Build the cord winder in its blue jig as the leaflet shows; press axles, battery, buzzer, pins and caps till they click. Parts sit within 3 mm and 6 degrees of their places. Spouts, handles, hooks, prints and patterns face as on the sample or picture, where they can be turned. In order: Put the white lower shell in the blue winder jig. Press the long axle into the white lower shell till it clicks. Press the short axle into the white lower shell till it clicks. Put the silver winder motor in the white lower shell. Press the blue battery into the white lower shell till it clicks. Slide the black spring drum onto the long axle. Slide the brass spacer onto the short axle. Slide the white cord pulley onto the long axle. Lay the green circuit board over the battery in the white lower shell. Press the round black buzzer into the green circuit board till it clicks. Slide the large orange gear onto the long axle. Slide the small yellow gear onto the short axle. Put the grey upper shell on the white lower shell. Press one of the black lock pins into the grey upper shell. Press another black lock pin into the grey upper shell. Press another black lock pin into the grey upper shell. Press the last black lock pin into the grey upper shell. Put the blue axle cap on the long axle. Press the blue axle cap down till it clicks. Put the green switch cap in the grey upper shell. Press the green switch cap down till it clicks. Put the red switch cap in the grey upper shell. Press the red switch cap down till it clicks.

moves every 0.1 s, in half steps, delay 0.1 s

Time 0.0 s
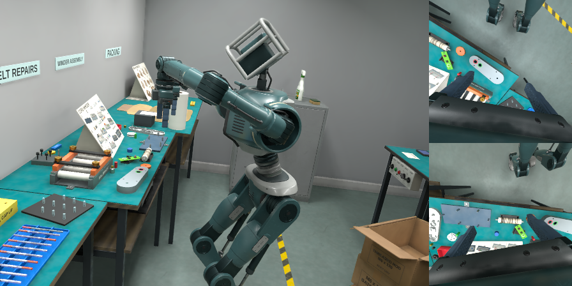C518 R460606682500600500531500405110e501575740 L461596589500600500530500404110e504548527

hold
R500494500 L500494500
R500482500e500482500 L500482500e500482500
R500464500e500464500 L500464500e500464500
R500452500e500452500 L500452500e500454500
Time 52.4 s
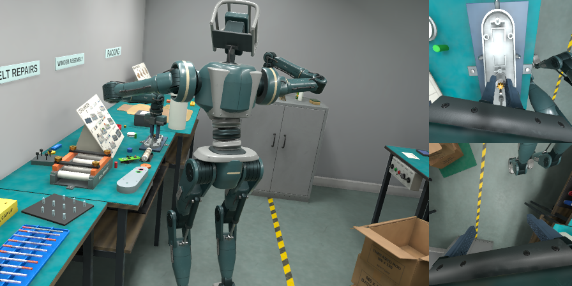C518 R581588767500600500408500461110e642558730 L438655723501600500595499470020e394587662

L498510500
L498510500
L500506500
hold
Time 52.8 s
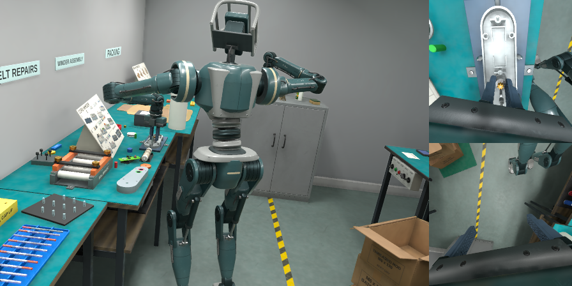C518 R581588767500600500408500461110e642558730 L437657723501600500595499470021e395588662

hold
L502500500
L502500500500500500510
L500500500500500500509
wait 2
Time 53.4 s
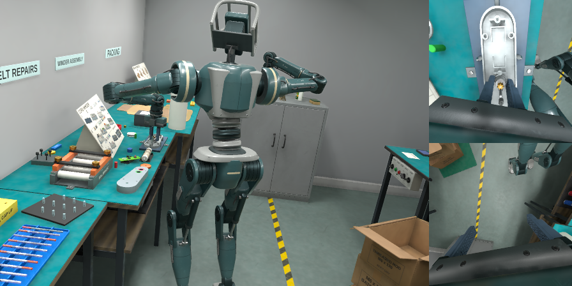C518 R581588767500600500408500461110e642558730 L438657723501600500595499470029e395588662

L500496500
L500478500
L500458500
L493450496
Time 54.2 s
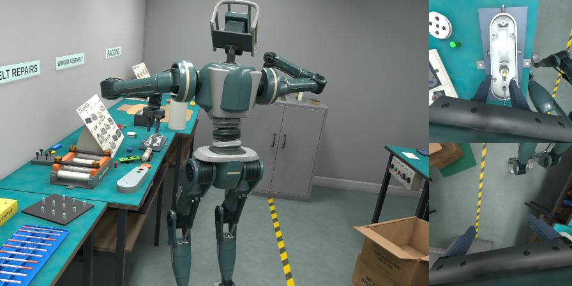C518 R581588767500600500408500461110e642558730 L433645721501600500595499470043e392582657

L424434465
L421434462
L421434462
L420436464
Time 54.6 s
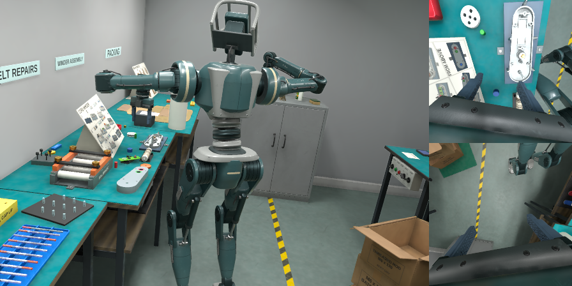C518 R581588767500600500408500461110e642558730 L417631713501600500595499469077e391572642

L418438463
L416440463
L416440463
L414444462500498502500
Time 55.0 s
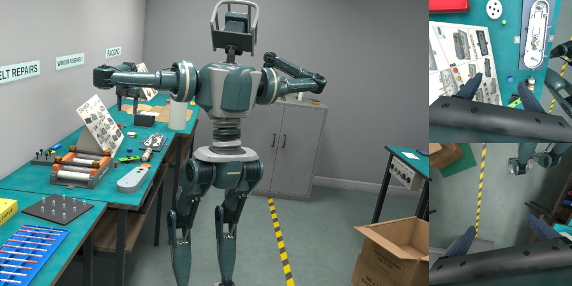C518 R581588767500600500408500461110e642558730 L400617705501600500595499469077e393566630

L413448460
L411452460
L409456459
L407462459500498500500
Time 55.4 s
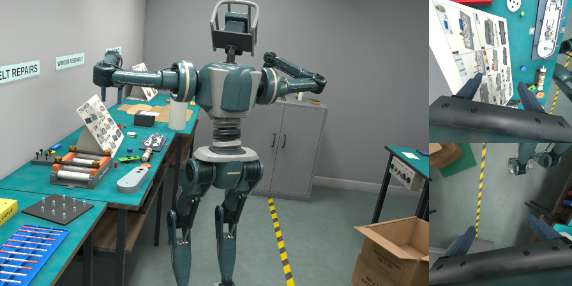C518 R581588767500600500408500461110e642558730 L382606697500600500595500470077e395562623

L405468458
L402478455
L402490455500498502500
L404506454500496502500
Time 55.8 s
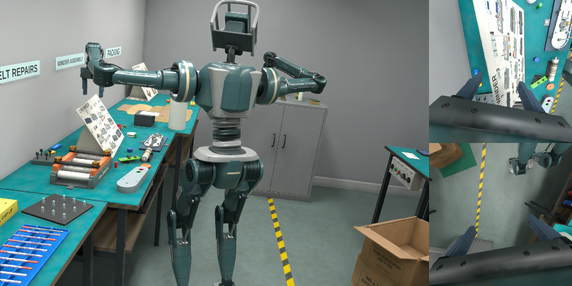C518 R581588767500600500408500461110e642558730 L362599688501600500596499471077e395562623

L409522451500494502500
L426550451500494502500
L446574454500492502500
L466592461498492501500
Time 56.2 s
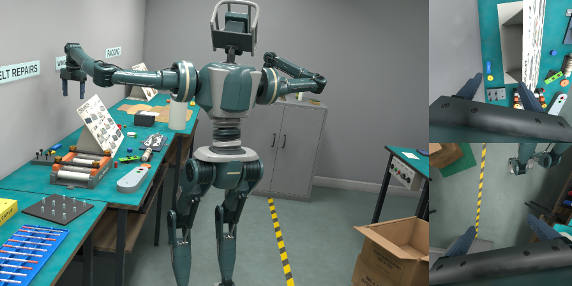C518 R581588767500600500408500461110e642558730 L343603677501600501597500475077e395562624

L482602471500492502500
L489608479500492500500
L490608481500490500500
L489608487500492500500
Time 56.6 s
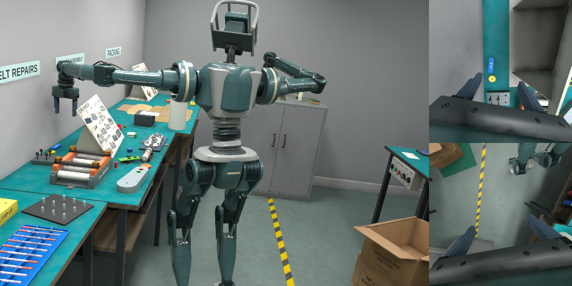C518 R581588767500600500408500461110e642558730 L338625670500600500598500480077e395562622

L488606489500492502500
L489602493500494502500
L489592493500494500500
L493570496
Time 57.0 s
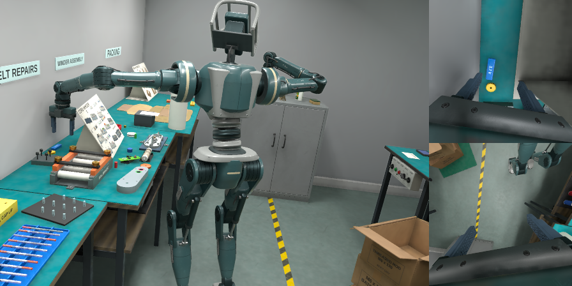C518 R581588767500600500408500461110e642558730 L336647668500600500599500486077e394567627

L496548499
L498524500
hold
hold
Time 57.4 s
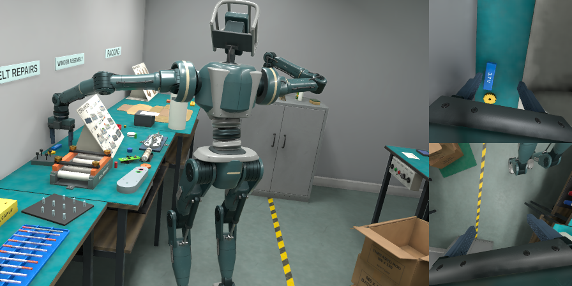C518 R581588767500600500408500461110e642558730 L335659667501600500599499488077e393572632

hold
hold
L500508500502498500500
L500516498501496502500
L500518498500496500500
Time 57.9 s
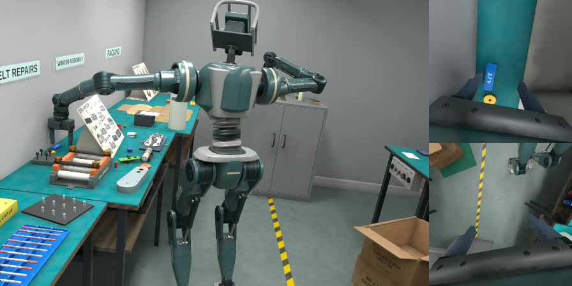C518 R581588767500600500408500461110e642558730 L335660667500600501599500489077e393572632

L500516500
L500510500
hold
hold
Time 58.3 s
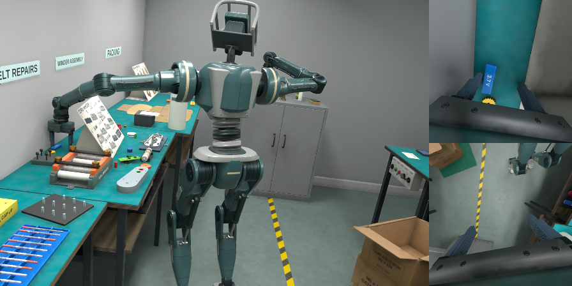C518 R581588767500600500408500461110e642558730 L335662667501600500599499490077e393574633

L500498500500500502460
L500500500500500502460
L500500500500500500460
L500500500500500500460
L500500500500500500460
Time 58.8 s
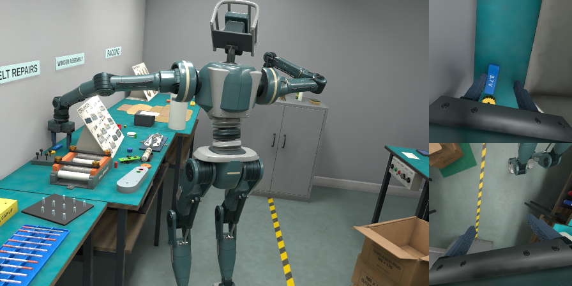C518 R581588767500600500408500461110e642558730 L335662667500600500600500490055e393573632

hold
hold
hold
hold
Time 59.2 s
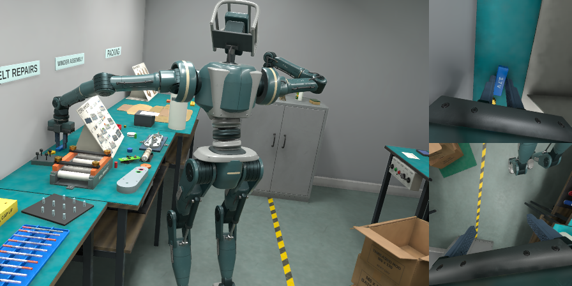C518 R581588767500600500408500461110e642558730 L335662667500600500600500490020e393573632

hold
hold
L500500500500500500490
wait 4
L500482502500502500500
L501460502500506498500
L505438503500516498500
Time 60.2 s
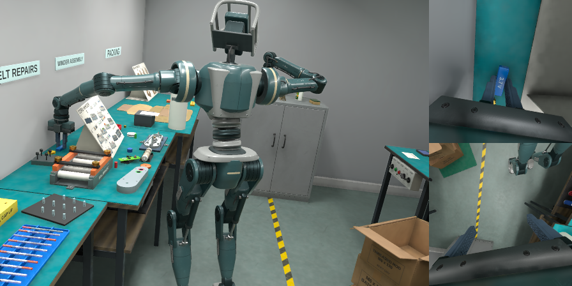C518 R581588767500600500408500461110e642558730 L335661667500600500599500489020e393573632

L509424506500526500500
L512420511500532500500
L511422513500536500500
L511426513500538500500
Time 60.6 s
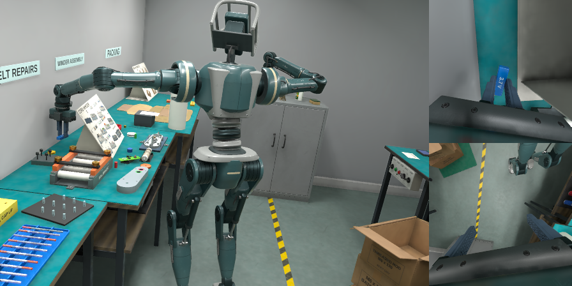C518 R581588767500600500408500461110e642558730 L336646669500600500596500473020e394567626

L511428513500538500500
L511430513500538500500
L511432515499538498500
L508434518499538498500
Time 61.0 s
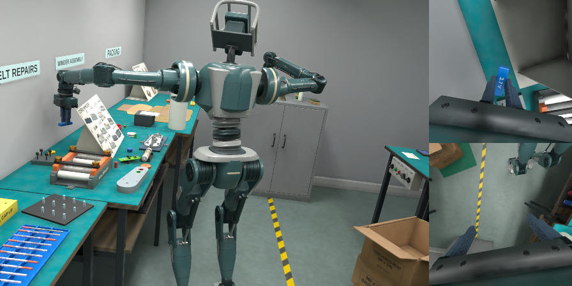C518 R581588767500600500408500461110e642558730 L339630671500600500585501447020e395563623

L505436520500538500500
L507436520500536500500
L509438521500536500500
L508444525500538500500
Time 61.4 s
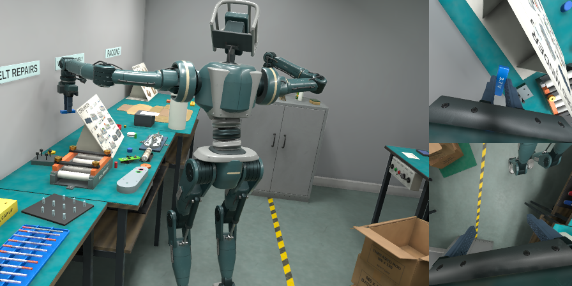C518 R581588767500600500408500461110e642558730 L340616675500600500567500426020e395562623

L510448527500538500500
L516452529500538500500
L520458530500538500500
L526464529500538500500
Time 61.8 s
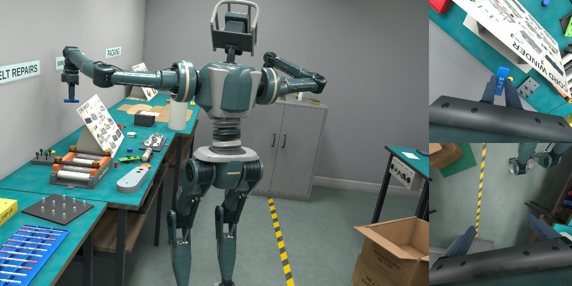C518 R581588767500600500408500461110e642558730 L342605681500600500544500410020e394564627

L532472530500538500500
L537478532500536500500
L543486535500536498500
L547492536500538498500
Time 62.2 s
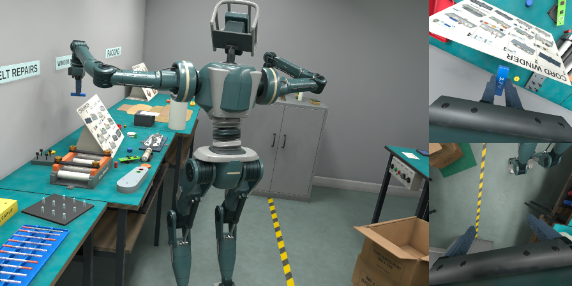C518 R581588767500600500408500461110e642558730 L349598687499600500518500402020e393564629

L551496537500538500500
L555502536500538500500
L559510535500538500500
L561516536500538498500
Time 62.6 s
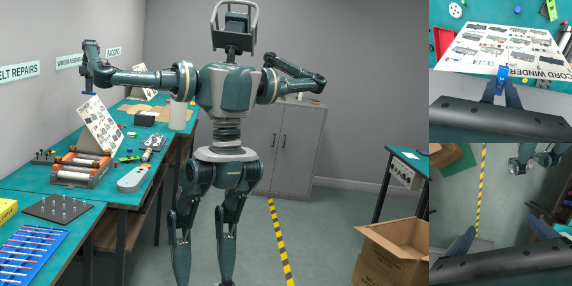C518 R581588767500600500408500461110e642558730 L359597695500600500490500401020e393565631

L563520536500538498500
L565522539500536500500
L567526539500536500500
L569532540500538500500e494506517
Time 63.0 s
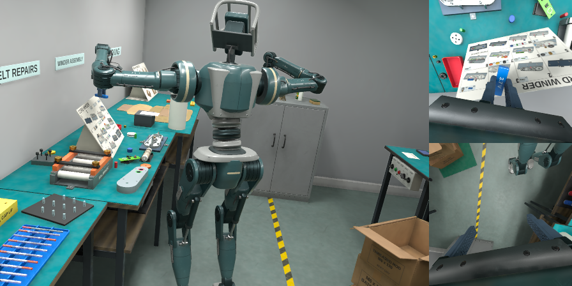C518 R581588767500600500408500461110e642558730 L373601703500600500463500407020e392566632

L569536538500538500500
L569536538500538500500
L569540538499538498500
L569544538500538498500
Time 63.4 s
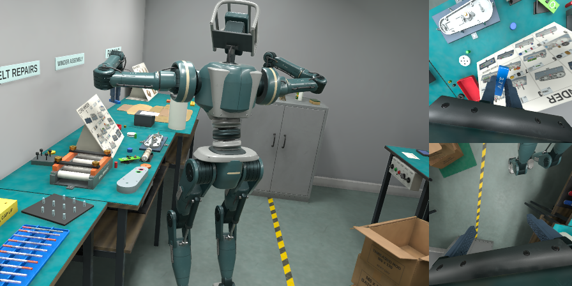C518 R581588767500600500408500461110e642558730 L387608711499600500438500421020e391568637

L569544538500538500500
L571546538500538500500
L570548540500536500500
L571548538500536500500
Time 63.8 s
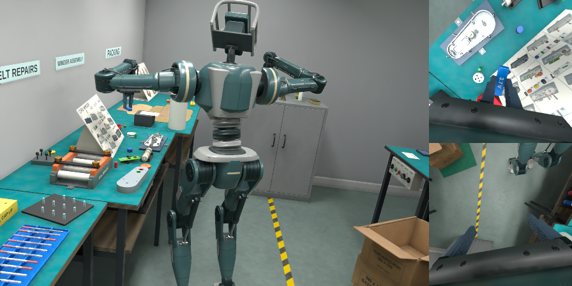C518 R581588767500600500408500461110e642558730 L402618719500600500419500442020e391573645

L571548538500538498500
L571550538500538498500
L569552538500538500500
L571554538502538500500e515532555
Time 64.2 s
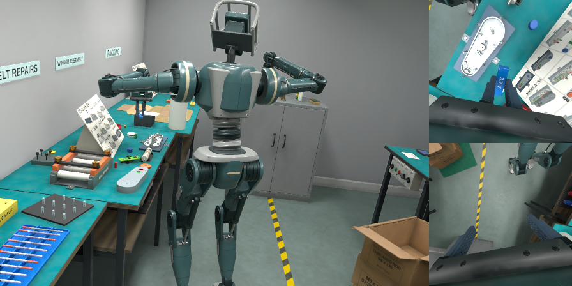C518 R581588767500600500408500461110e642558730 L418628727500600500406500466020e392580657

L569556538502536500500e519528558
L565560537500534500500
L558562533500532500500
L542558523500522500500
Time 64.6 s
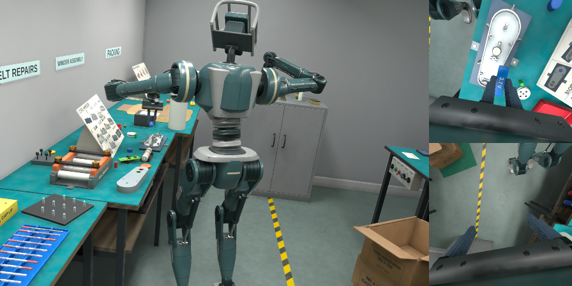C518 R581588767500600500408500461110e642558730 L432640735500600500400500492020e396587669

L522552510500512500500
L507544504
L502538500
L500524500
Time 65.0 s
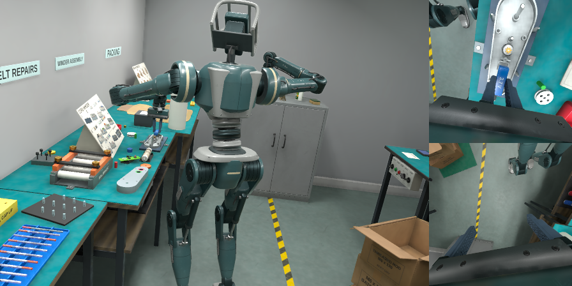C518 R581588767500600500408500461110e642558730 L438652739500600500400500504020e399593674

hold
hold
hold
L498500500
L498504500502500499500
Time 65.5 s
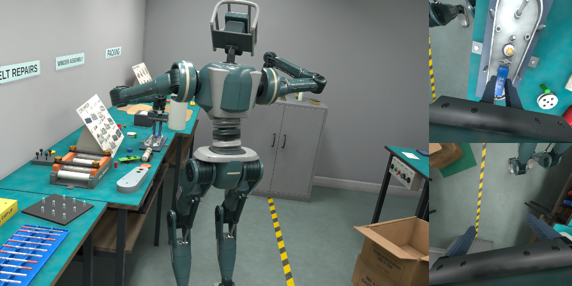C518 R581588767500600500408500461110e642558730 L438655739500600500400500503020e400594674

L499508498
L499510498
L498510500
L500510500
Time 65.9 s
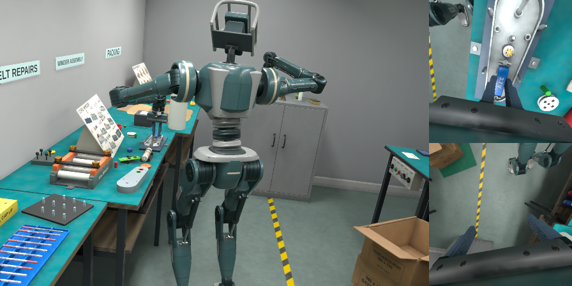C518 R581588767500600500408500461110e642558730 L438656738501600501400501503020e400594673

L500512500
L500514498
L500516498
L500518498
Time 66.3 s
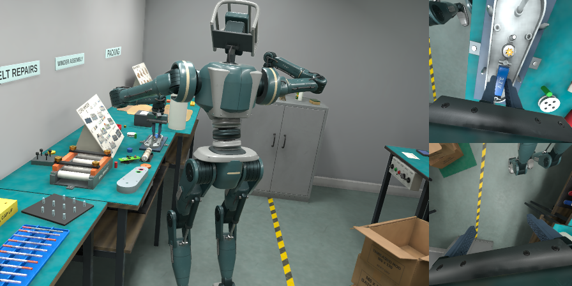C518 R581588767500600501408500461110e642558730 L438657738501600501400501503020e400595673

L500520498
hold
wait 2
L500506498
L500500500500500500510
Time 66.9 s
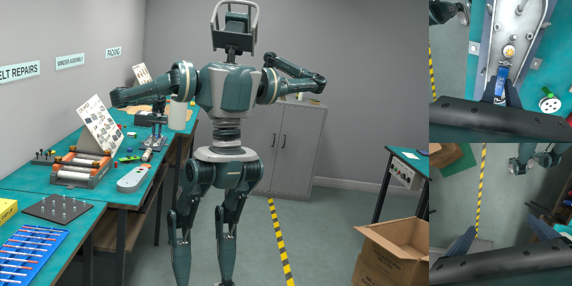C518 R581588767500600500408500461110e642558730 L438658739501600501400500503020e400595673

L500498500500500500507
hold
hold
L500496500
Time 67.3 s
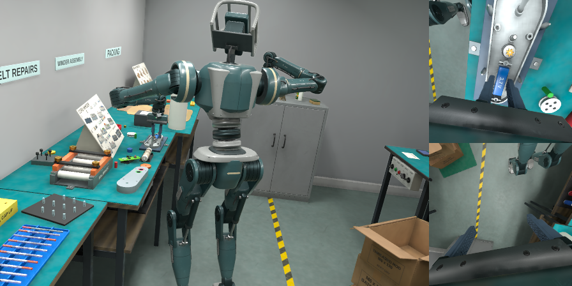C518 R581588767500600500408500461110e642558730 L438658738501600501400501503027e400595673

L500478500
L500456500498500500500
L497446495498498500500
L493448488498492500500
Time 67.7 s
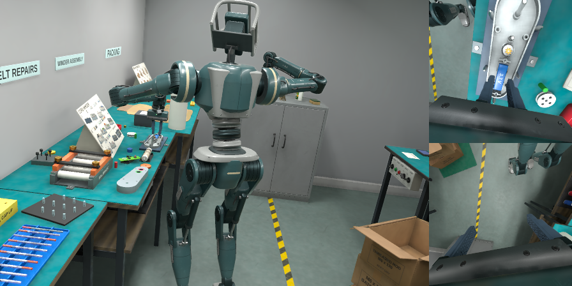C518 R581588767500600500408500461110e642558730 L438652738501600501400501503027e399593673

L483444475500484500500
L478442464500476500500
L479458468500478500500
L485480478498484501500
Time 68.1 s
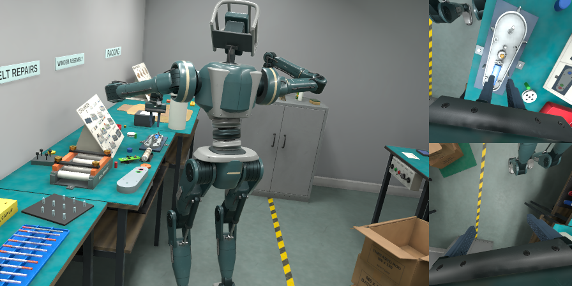C518 R581588767500600500408500461110e642558730 L434640733500600501400501490027e396588668

L492496490
L499500498500498500500
hold
hold
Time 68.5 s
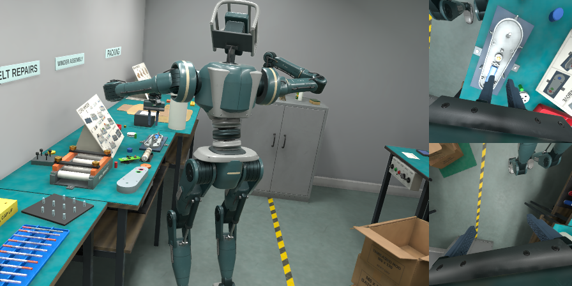C518 R581588767500600500408500461110e642558730 L433639731500600500401500485027e395586665

R500496500 L500496500
R500482500e500482500 L500482500e500484500
R500466500e500466500 L500466500e500468500
R500460500e500460500 L500462500e500460500
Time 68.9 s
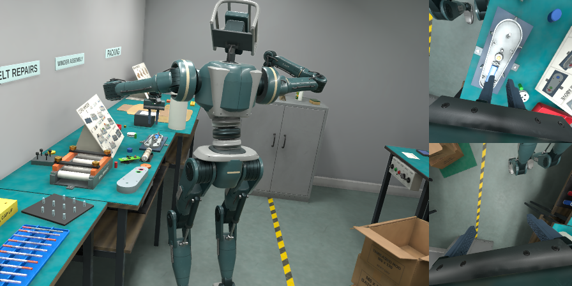C518 R581586767500600500408500461110e642557730 L433636731500600501401500485027e395585665

R500470500e500466500 L500470498e500468500
R500484500e500480498 L500484500e500482500
Le502494500
hold
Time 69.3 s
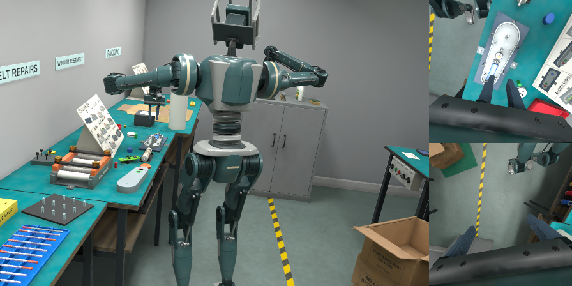C518 R581580767500600500408500461110e642550730 L433631730500600500401500485027e395578665

hold
hold
hold
B500499503
B500498508
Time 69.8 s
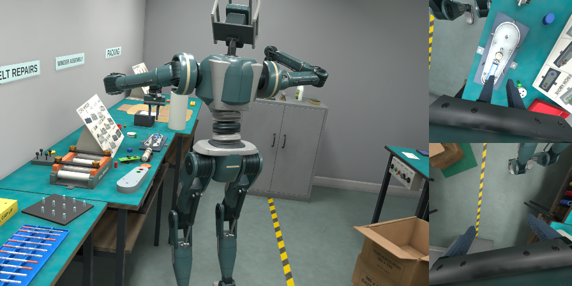C518 R581580767500600500408500461110e642550730 L433631731500600500401500485027e395578665

B501496514
B502494521
B503492528
B503491534
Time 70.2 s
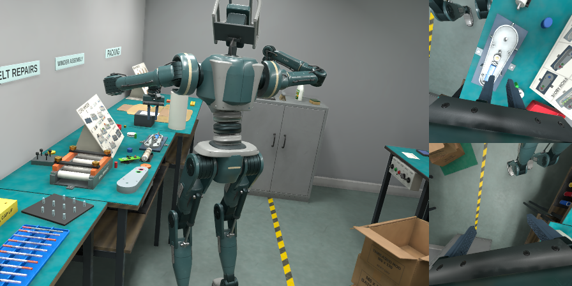C518 R578580770500600500409500458110e641550735 L432631728500600500402500482027e396578661

B504490540
B504488546
B505486552
B506484557
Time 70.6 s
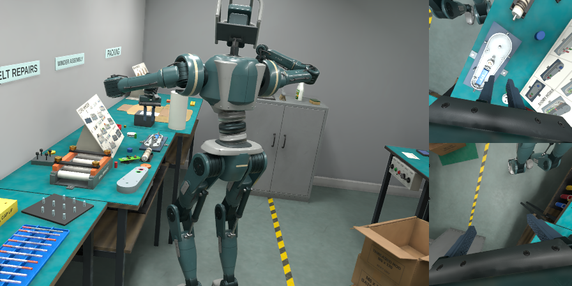C518 R569580778500600500415500448110e635549751 L428631720500600500405500470027e400578649

B506483561
B506482566
B507482570
B508481574
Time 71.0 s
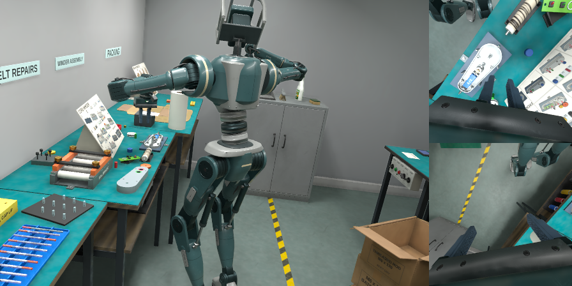C518 R553580790500600500425500433110e622549775 L424631707500600500411500454027e410578632

B508479578
B508478581
B509478583
B509478584
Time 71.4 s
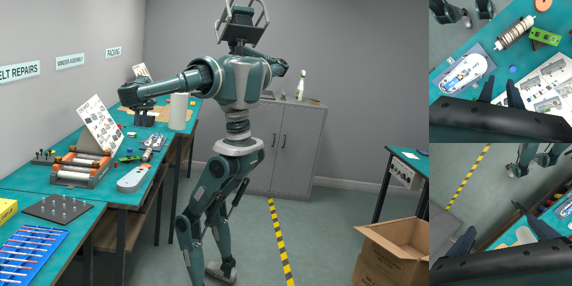C518 R529580799500600500443500418110e600549800 L423631689500600501424500435027e426578613

B509477585
B509477586
B509477587
B509477587
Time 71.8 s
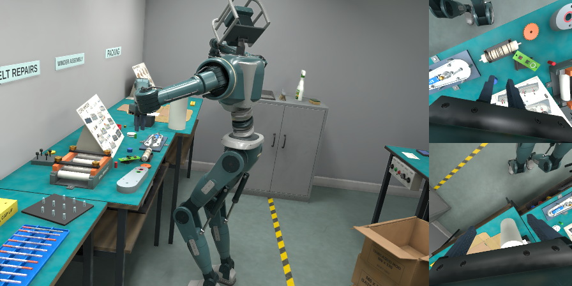C518 R502580803500600500465500406110e570549822 L426631670500600500443500418027e448578598

B509477586
B509478585
B509478583
B508478581
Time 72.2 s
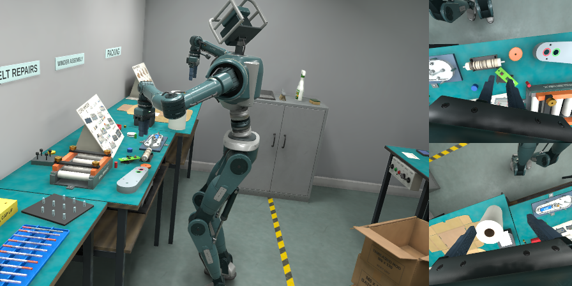C518 R473580800500600500490500401110e535549836 L434631652500600500466500406027e474578587

B508479578
B507480575
B507481571
B507482567
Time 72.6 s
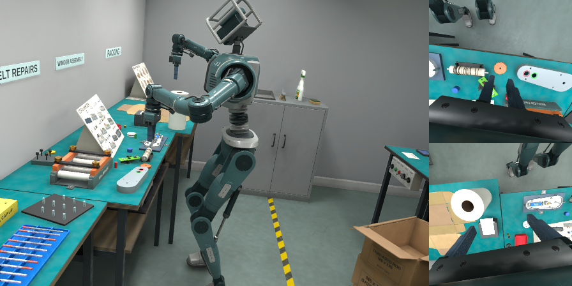C518 R449580791500600500513500401110e501549840 L445631638500600500488500401027e499578584

B507484562
B506485557
B505486552
B504487547
